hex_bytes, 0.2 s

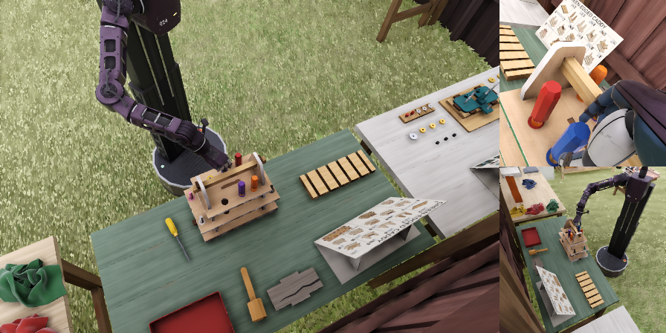R -85 999 585, 14 97 17, 83 -2 -55, 26, tips 13 13 105, 12 65 106, 5 37 60, -8 34 54, -18 33 49. Base. Camera 1300, 1 87 50, 100 -1 0

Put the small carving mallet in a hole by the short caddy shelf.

8317F1738800800800AFE8008008008008008008008008008007F680E800800800800800800
